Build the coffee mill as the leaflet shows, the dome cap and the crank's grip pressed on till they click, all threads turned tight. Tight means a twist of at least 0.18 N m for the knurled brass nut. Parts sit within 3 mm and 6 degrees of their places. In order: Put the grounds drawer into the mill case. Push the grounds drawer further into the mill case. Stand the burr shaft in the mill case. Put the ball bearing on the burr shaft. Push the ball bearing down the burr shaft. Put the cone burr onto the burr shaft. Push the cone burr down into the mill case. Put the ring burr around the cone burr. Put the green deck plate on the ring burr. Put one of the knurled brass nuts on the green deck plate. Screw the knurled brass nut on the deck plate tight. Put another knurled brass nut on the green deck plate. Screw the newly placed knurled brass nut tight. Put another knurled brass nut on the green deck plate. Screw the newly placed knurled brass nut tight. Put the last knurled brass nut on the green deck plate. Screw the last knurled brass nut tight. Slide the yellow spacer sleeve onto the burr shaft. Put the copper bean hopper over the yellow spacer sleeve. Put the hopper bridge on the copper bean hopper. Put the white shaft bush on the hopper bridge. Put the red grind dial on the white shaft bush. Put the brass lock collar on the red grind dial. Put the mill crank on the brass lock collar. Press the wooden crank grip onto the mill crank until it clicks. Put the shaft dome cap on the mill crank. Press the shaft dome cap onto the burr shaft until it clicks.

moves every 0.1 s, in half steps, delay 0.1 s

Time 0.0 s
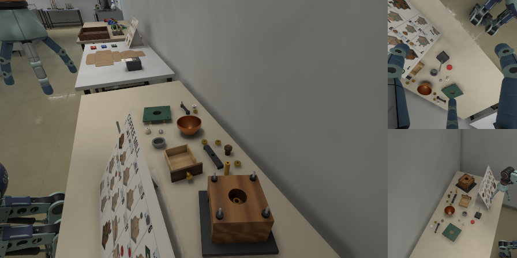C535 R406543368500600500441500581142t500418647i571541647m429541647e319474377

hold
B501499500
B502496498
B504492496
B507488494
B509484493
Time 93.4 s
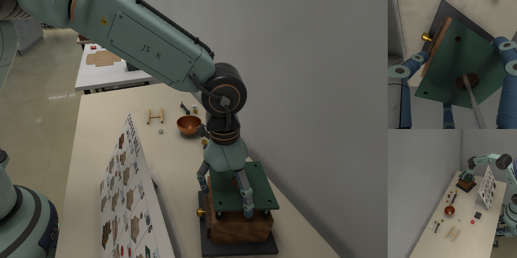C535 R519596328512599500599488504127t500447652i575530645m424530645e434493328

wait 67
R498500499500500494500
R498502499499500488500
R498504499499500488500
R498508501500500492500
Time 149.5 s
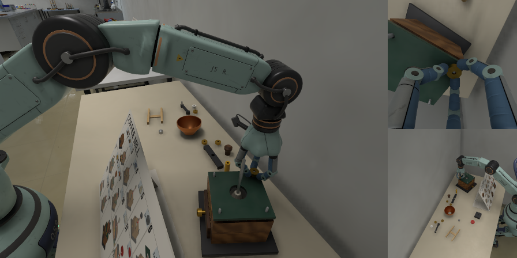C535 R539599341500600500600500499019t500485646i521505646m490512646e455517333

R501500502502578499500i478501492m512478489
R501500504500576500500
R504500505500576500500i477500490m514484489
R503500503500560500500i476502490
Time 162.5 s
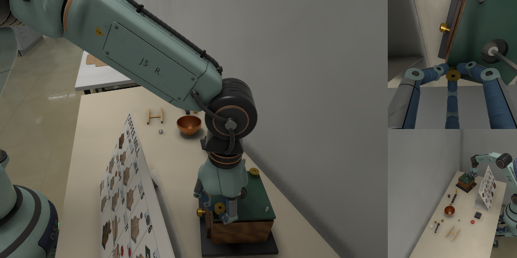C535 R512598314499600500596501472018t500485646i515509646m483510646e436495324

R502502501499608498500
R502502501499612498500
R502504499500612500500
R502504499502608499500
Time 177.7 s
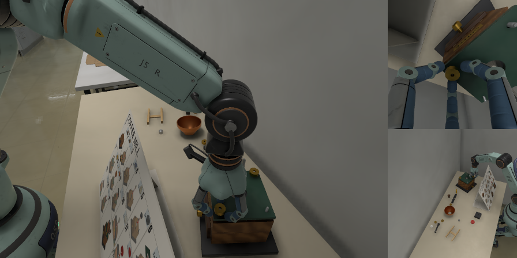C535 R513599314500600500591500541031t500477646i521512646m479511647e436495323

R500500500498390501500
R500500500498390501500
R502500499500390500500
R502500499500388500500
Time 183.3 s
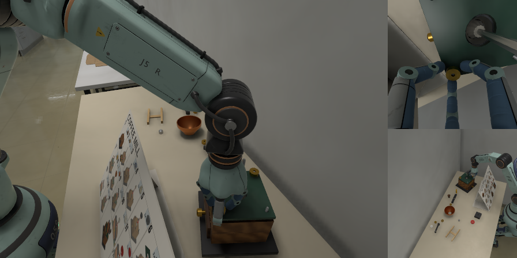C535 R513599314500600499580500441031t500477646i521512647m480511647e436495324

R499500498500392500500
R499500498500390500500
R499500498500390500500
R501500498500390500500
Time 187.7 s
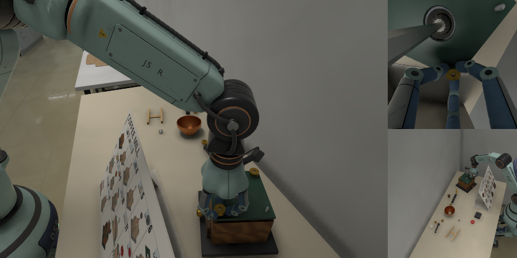C535 R513599314499600499497499400018t500485646i516505646m486513647e437495324

R501498502500516500500i483504494m509481492
hold
Ri483505494m509480492
R500498500500506500500t500510495i480504492m512477489
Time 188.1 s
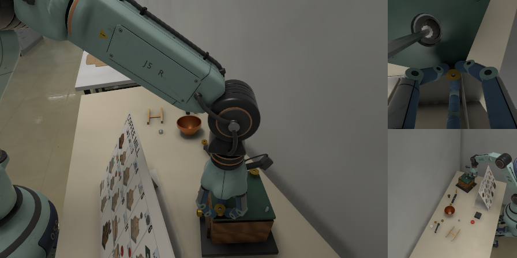C535 R513599314499600500477500403018t500485646i516505646m486513647e437495323

R500498500500536500500t500512494i478503490m514475487
R500500500499568498500i477503490m514476487
R500500500499580498500t500513494
R501498502500584500500
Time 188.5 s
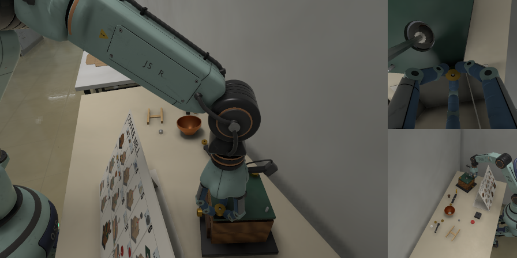C535 R513599314500600500453500412018t500485646i515505646m485512647e437495323

R500498500500584500500
R500500500500578500500
R500500500500552500500
Rt501511494m519482485
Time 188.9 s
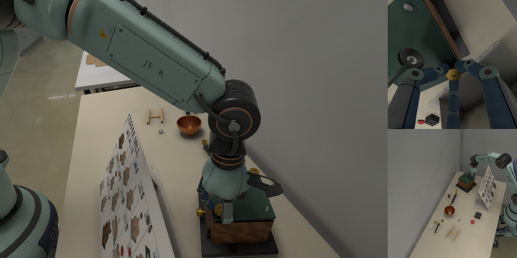C535 R514599314500600500412500453017t500486646i517503646m482506647e437496323

Rt501508495i475503489m515499493
R488498503t500507496i480499490m514508497
Rt500504498i486498493m507502498
Rt500501499i495501498m502502499
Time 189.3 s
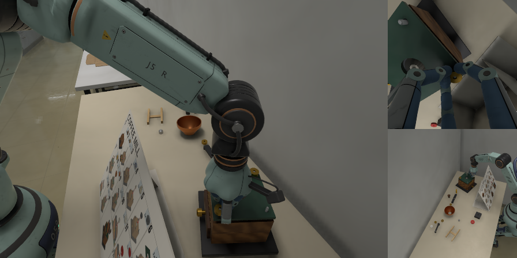C535 R515599314500600500408500461008t500491643i513505645m491491639e438496323

Rt500499500i501501500m498500500
Rt500497500i502503500m496502500
Rt500496500i503504500m495503501
R494500502500500500500t500489501i507508500m487512505
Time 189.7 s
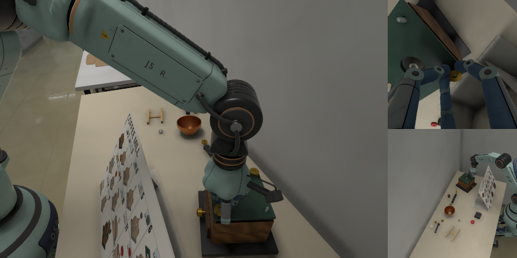C535 R514599314500600500408500461015t500487644i517504646m489490639e437496323

Rt500487502i507509500m485520508
Ri505508501m484522508
Rt500496501i501503501m495515504
Rm501506501
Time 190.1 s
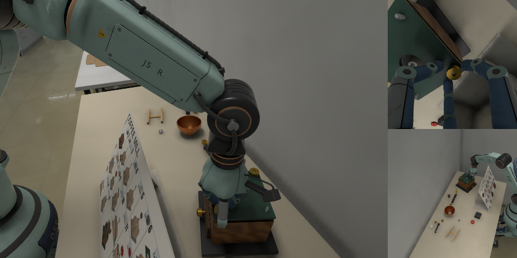C535 R513599314500600500408500462037t500474646i524513646m475507645e437495323

Rm504501500
hold
hold
R498502499501484502500i499499500
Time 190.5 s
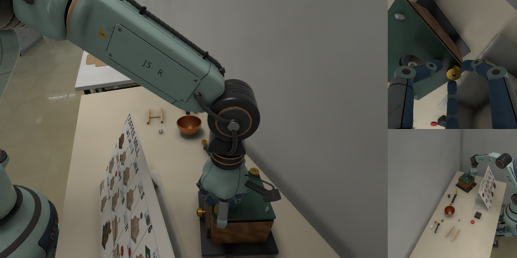C535 R514599314500600500408500461038t500473646i523514647m476513647e437495323

R496504499501464502500t500504499i494497498m505498498
R496502501500434500500t500501500i499499500m501500500
R498500501500408500500t500504499i495497498m505497498
R498500501500396500500t500500501i501501501m499500501
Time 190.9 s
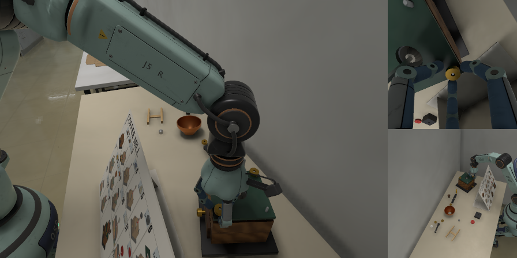C535 R513599314499600500422499438032t500475646i520512646m479512646e437495323

R500500500502394499500
R500500500502394499500
R498500501500392500500t500505500i496498500m503498500
R498500501500392500500i496497500m504498500
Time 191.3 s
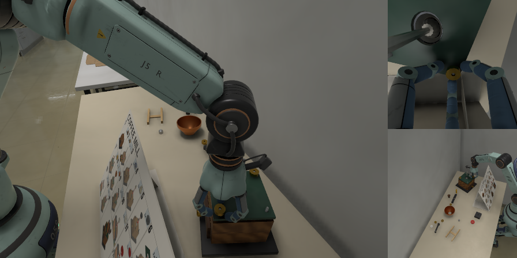C535 R513599314500600500488500401033t500475647i520512647m479512646e437495323

R500500500500400500500t500506500i496497500m504498500
R499500498500438500500t500505500i500499500m504498500
Rt500505500i501500500m504498500
Rt500501500m504498500
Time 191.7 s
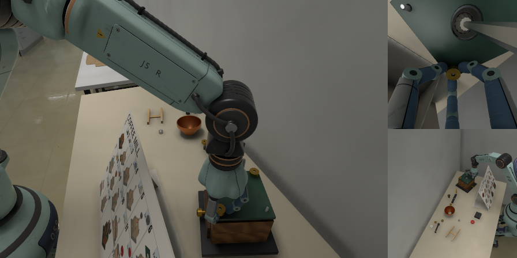C535 R513599314500600500553500415023t500482647i517510647m483510647e437495323

Rt500503498i495497498m503499498
R502502499500506500500t500507497i490494496m508496496
R502502501500536500500t500510495i487492494m511494494
R501500502500570500500t500511495i487492493m513493493
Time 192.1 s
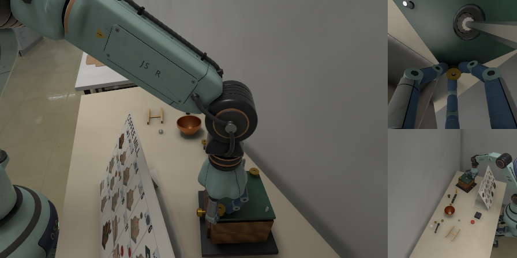C535 R512599314499600500552501415020t500483647i517510646m484509646e437495323

R502500499500586500500t500512494i485492492m514491492
R502500499500582500500t500510495i486496493m510489493
R500500500500552500500i485499494m509487493
Rt500510495i483502494m509484493
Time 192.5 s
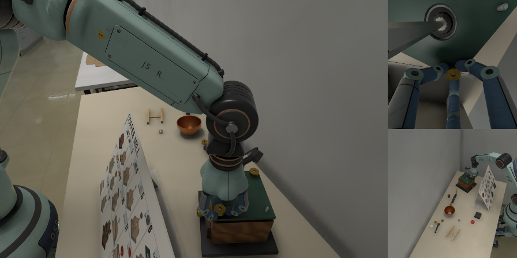C535 R513599314499600500499500400019t500485646i518504645m487513646e437495323

R500498500500504500500t500512494i481502493m510481491
Rt500513494i478502492m511479490
Rt500514493i477502491m511478489
Ri477503491m511477489
Ri477504491m510477489
hold
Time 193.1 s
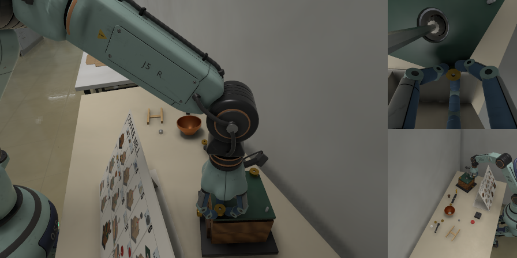C535 R513599314499600500491500400018t500485646i517504646m487513646e437495323

R498498499i477506491m510476489
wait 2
R498498501500532500500
R498498501500556500500
R498498499500542500500
R498498494498516501500t501511494i475505489m517485488
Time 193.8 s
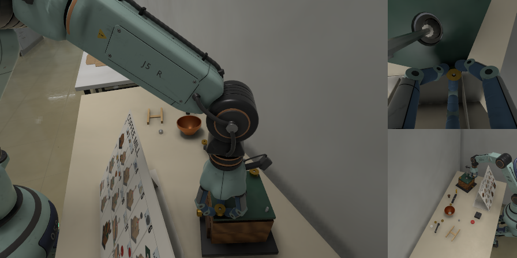C535 R513599315500600501472501404017t500486645i518504646m483504646e437495323

Rt501509495i475503489m512502496
Rt500510495i479499490m512509498
Rt500507496i486496493m508503498
Rt500502499i495500498m503502499
Rt500499500i501501500m499500500
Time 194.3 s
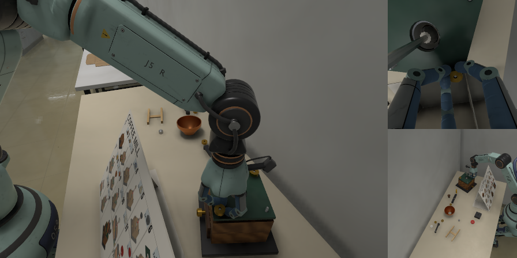C535 R514599315500600500466500406011t500489644i515505645m489492640e437495324

Rt500497500i502503500m497502500
Rt500497500i503505500m495504501
Rt500490500i506508500m489514505
Rt500489500i507509500m488522507
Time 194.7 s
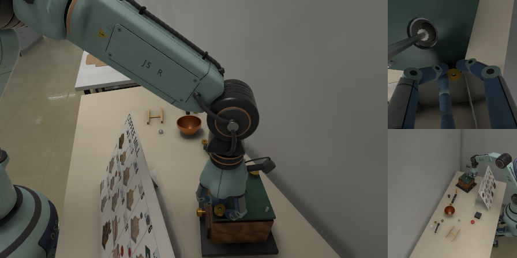C535 R513599314500600500466500406020t500483646i519506646m486490639e437495323

Rt500490501i503505501m487522507
Rt500497501i500502501m496513504
Rm501504502
Rt500502500m504500500
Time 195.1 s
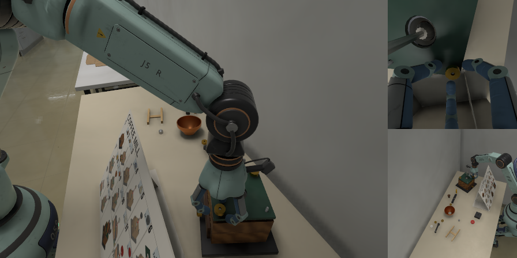C535 R513599314499600500466500406041t500472646i524513646m473513647e437495323

hold
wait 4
R501502502
hold
hold
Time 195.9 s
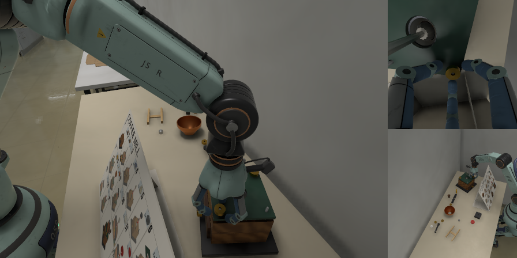C535 R513599314499600500466500406037t500474646i523513647m477514647e437495323

hold
R498480501t500498500i502502500m498501500
R495458506
R484448523500498500500i502501500
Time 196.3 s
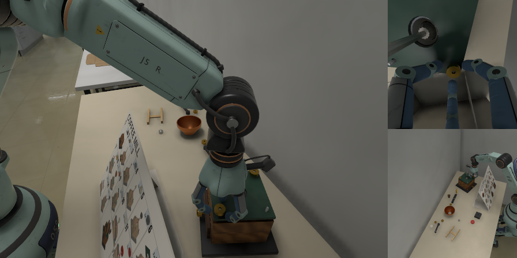C535 R513596314499600500466500406039t500473646i524514647m476514647e436495323

R474452547500496500500
R471468573500494500500
R473484593500494500500
R478496604501492502500
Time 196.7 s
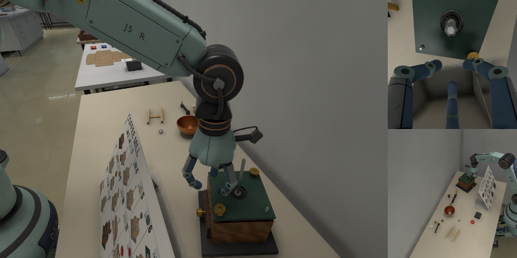C535 R507588327500600500469500405041t500472646i525514647m475515647e429489327

R486504604501492502500
R492510609502492501500
R496514607502492499500
R499518604502490499500
